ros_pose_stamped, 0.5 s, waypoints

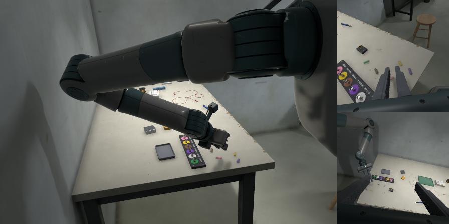R 649 -16 519, -9 81 -58, 99 16 6, 128. L 450 228 66, 58 -43 -69, -60 -80 0, 16. Camera -412 392 594, 92 3 -39, -1 -100 -9
right_pose: {position: {x: 0.6491, y: -0.0159, z: 0.5187}, orientation: {x: -0.566, y: -0.685, z: -0.318, w: 0.331}}
right_gripper: {position: 0.1280}
left_pose: {position: {x: 0.4495, y: 0.2280, z: 0.0662}, orientation: {x: 0.872, y: -0.291, z: 0.374, w: 0.124}}
left_gripper: {position: 0.0156}

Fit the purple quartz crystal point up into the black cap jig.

right_pose: {position: {x: 0.6493, y: -0.0159, z: 0.5188}, orientation: {x: -0.566, y: -0.685, z: -0.319, w: 0.331}}
left_pose: {position: {x: 0.4285, y: 0.1711, z: 0.0309}, orientation: {x: 0.882, y: -0.263, z: 0.375, w: 0.113}}
